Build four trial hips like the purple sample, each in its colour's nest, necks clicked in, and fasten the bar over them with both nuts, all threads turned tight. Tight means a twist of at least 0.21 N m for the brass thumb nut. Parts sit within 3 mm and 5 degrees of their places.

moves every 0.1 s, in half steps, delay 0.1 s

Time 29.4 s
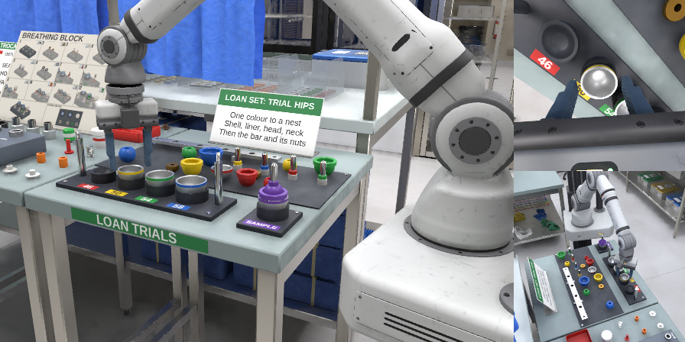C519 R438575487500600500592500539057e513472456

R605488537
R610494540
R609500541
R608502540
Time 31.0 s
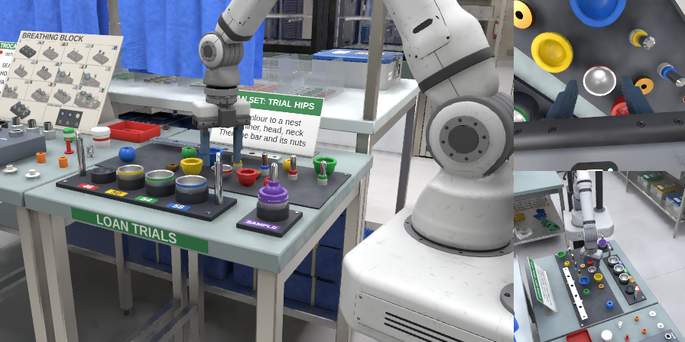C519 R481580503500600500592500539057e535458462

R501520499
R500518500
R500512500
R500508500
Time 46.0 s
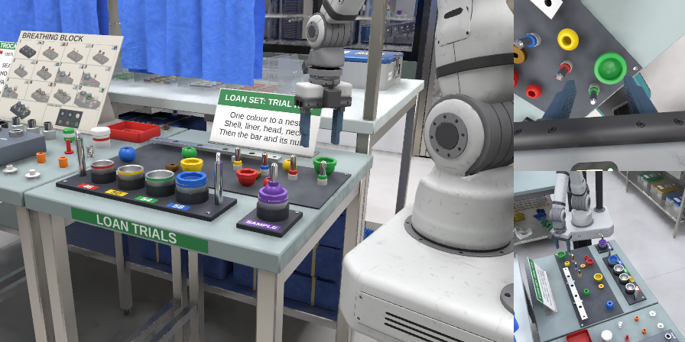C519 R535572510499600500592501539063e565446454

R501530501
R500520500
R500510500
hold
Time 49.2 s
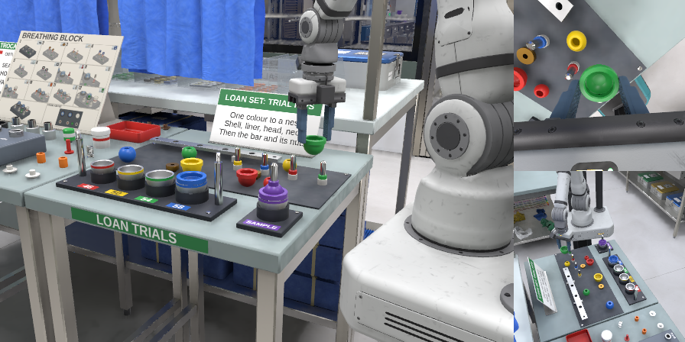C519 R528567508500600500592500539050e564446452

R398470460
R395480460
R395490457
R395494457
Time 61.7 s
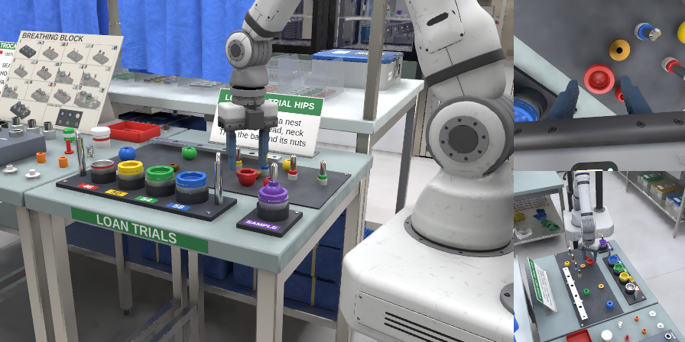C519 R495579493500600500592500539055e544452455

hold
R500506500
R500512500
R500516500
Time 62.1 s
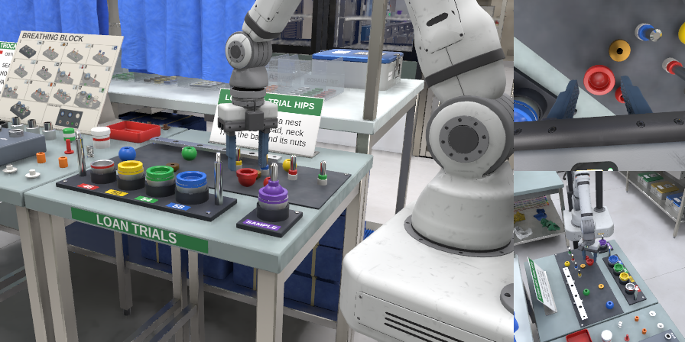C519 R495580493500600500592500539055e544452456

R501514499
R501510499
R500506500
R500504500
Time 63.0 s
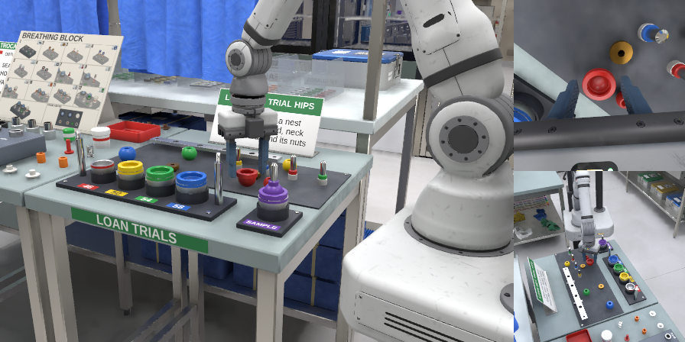C519 R495583493500600500592500539055e542453457

hold
hold
hold
R500498500500500500494
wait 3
R494474500
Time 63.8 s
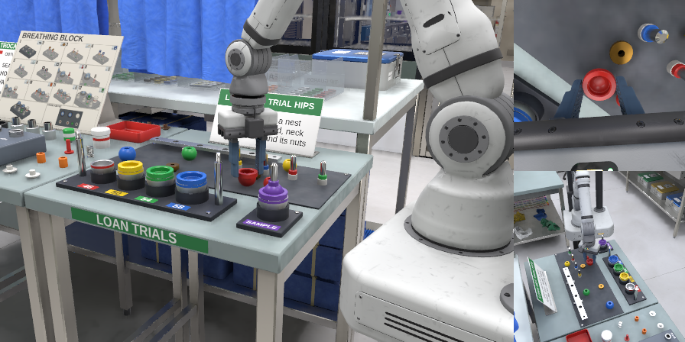C519 R495583493500600500592500539043e542453457

R484446499
R453434500
R422440501
R397456502
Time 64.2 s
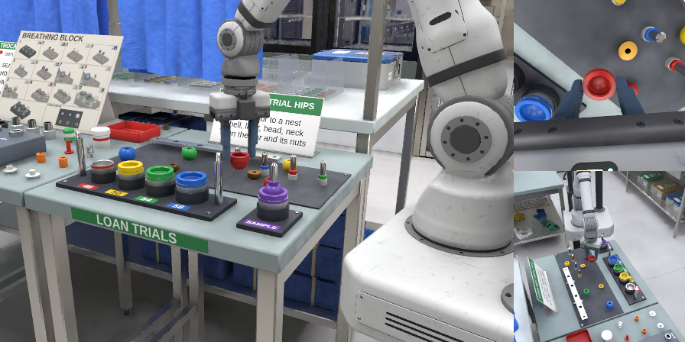C519 R489572493500600500592500539043e544451454

R390470501
R387486501
R384494501
R383498503
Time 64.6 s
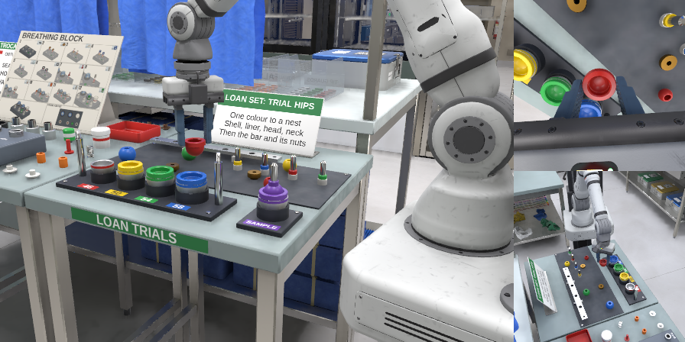C519 R466567494501600500592499539043e534456455

R384498501
R384502501
R385504503
R390508501
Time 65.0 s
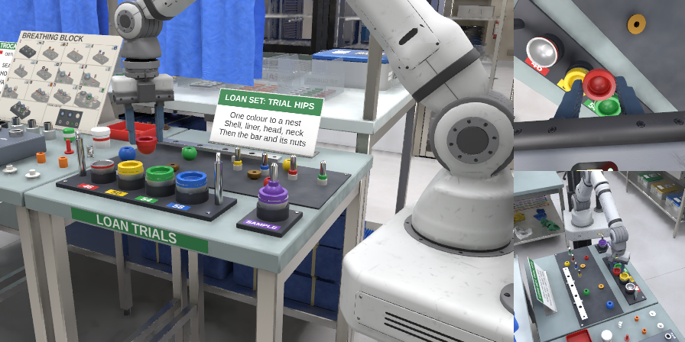C519 R441567494501600500592499539043e518467458

R400510502
R425516501
R455518502
R480516501
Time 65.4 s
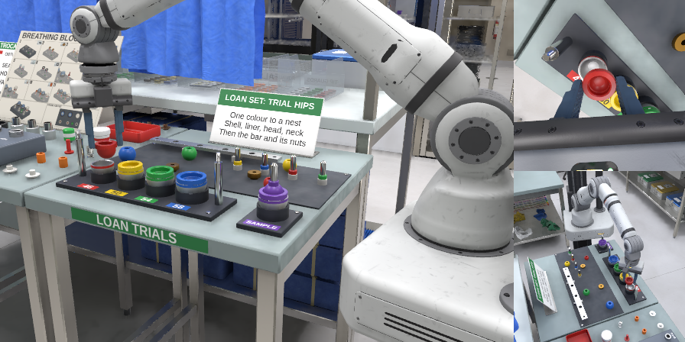C519 R422570494501600500592499539043e504482460

R494514500
R500510500
hold
hold
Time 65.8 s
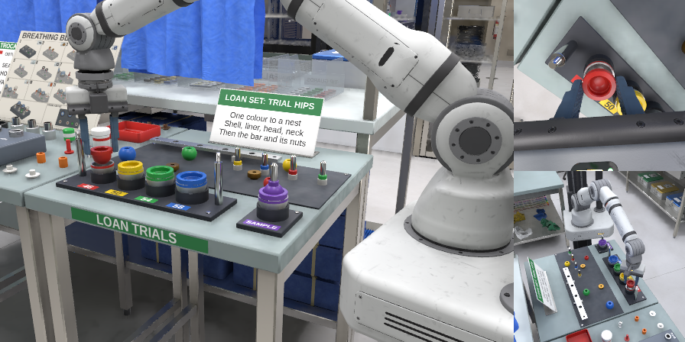C519 R421572494500600500592500539043e502485461

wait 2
R500508500
R501518499
R501522499
R500518500
R500514500
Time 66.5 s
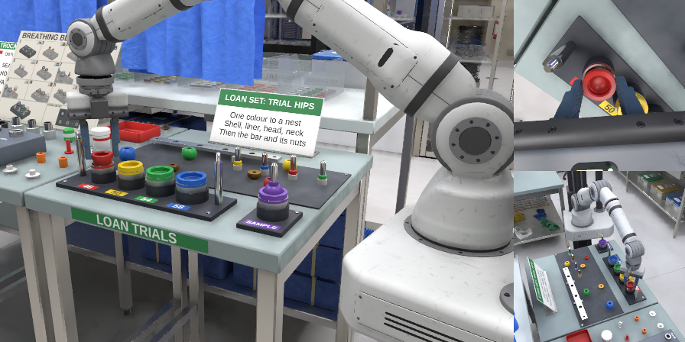C519 R421575494500600500592500539043e502486461

R500510500
hold
hold
hold
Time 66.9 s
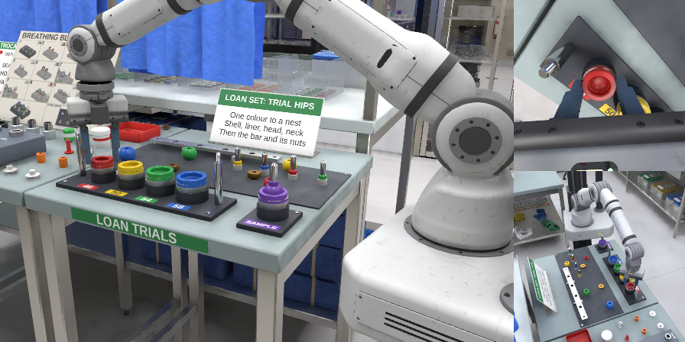C519 R421577494500600500592500539043e501487461

R501500499500500500510
R501500499500500500508
hold
hold
hold
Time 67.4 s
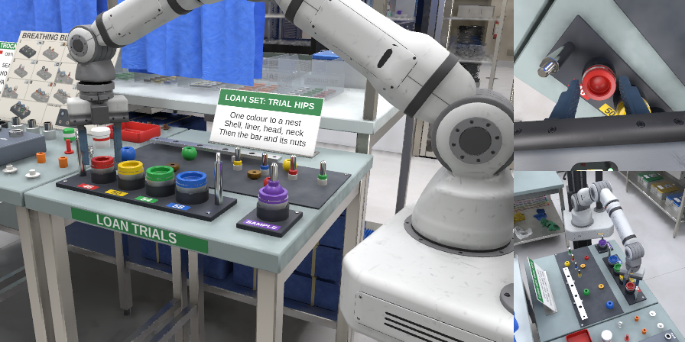C519 R421577494500600500592500539051e501487461

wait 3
R500474506
R502454518
R506460555
R508482592
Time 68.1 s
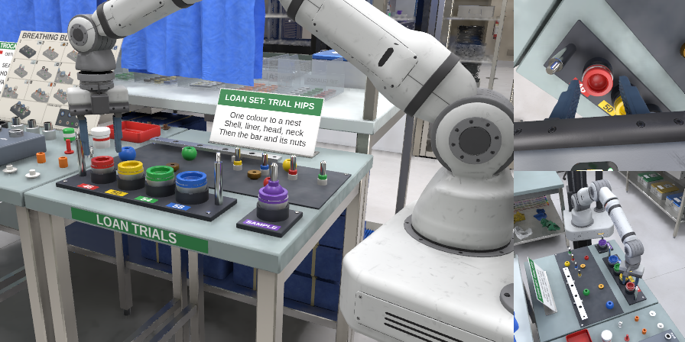C519 R421571497500600500592500539051e502486462

R510498613
R511502614
R511504609
R509512599
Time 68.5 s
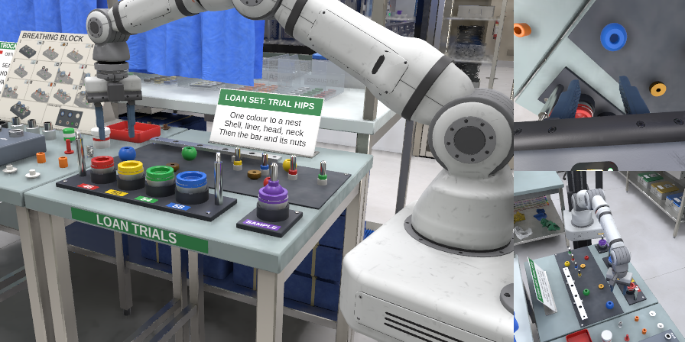C519 R423571520500600500592500539051e502494472

R505524562
R502534524
R500530503
R500522500
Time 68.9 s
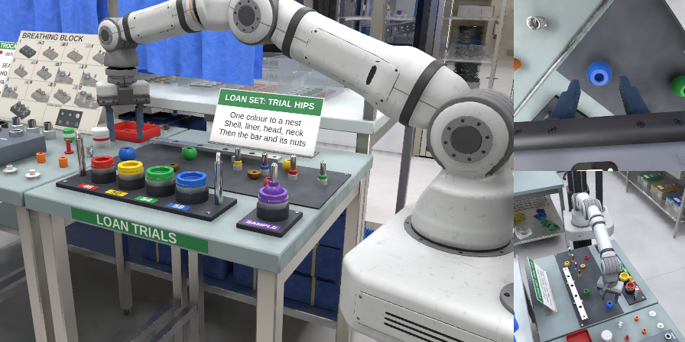C519 R424576530500600499592500539051e501505480

hold
hold
hold
hold
R501510499
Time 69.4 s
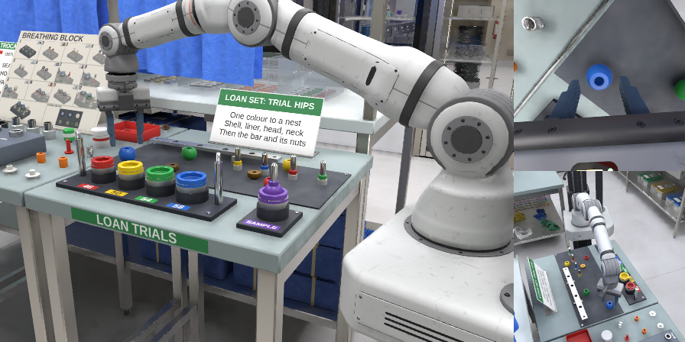C519 R424578531500600500592500539051e501505481

R501518499
R500522500
R500520500
R500516500
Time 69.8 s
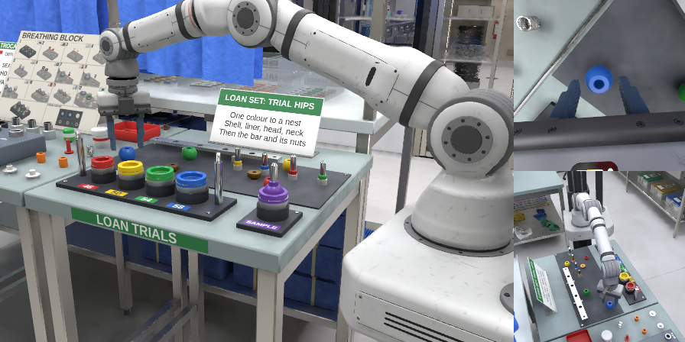C519 R424581531500600500592500539051e500506481

R500512500
hold
hold
R501498499501500501484
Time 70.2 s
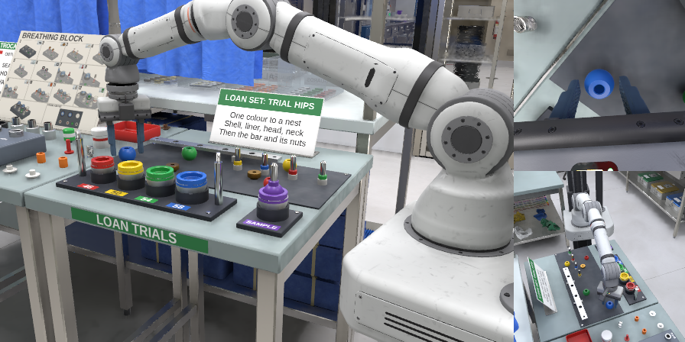C519 R424584531500600500592500539051e500507481

hold
R500498500500500500500
R500500500
hold
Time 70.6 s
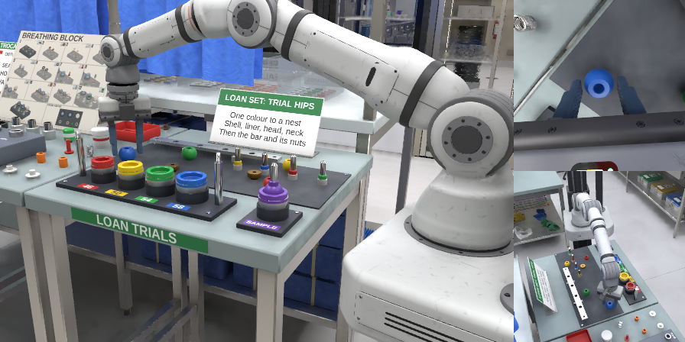C519 R424584530500600500592500539041e500506481

hold
hold
R500500500500500500494
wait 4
R504474496
R511448485
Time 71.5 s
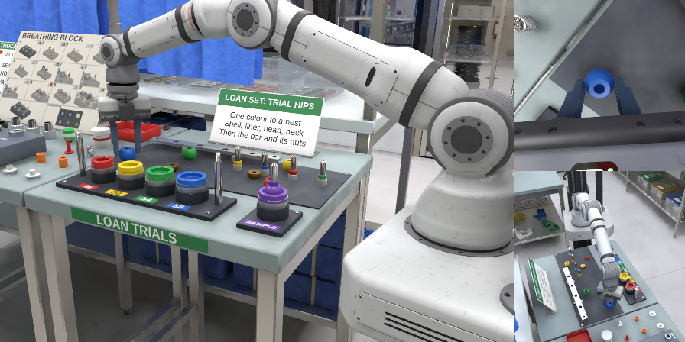C519 R424584530500600500592500539038e500506481

R528430461
R547436437
R561450420
R568468413
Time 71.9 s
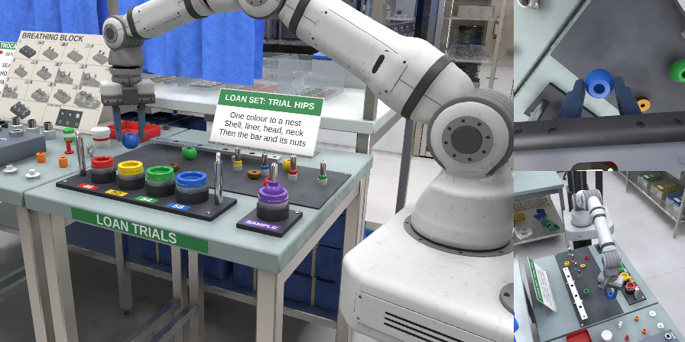C519 R429572523499600500592500539038e506490475

R569482408
R570490407
R573496407
R573500407
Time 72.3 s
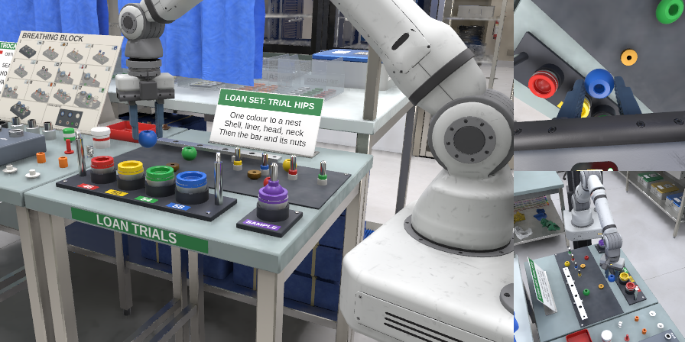C519 R444568504499600501592500539038e518470463

R570500407
R569502408
R566504411
R561508420
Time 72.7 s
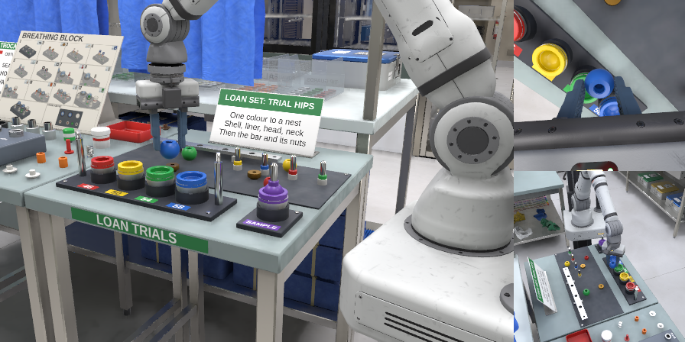C519 R459568485499600501592500539038e529458452

R546510439
R531512461
R516512480
R507512493
